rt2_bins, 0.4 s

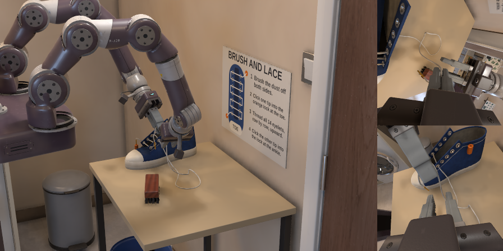R 446 -147 124, 12 74 -66, 97 -22 -7, 24. L 447 -97 157, 9 -73 -68, 8 -68 73, 6. Base. Camera -353 -1557 782, 50 80 -35, 85 -53 -1

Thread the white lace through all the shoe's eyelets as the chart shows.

0 128 128 128 128 128 128 190 128 128 128 128 128 128 236 128 128 128
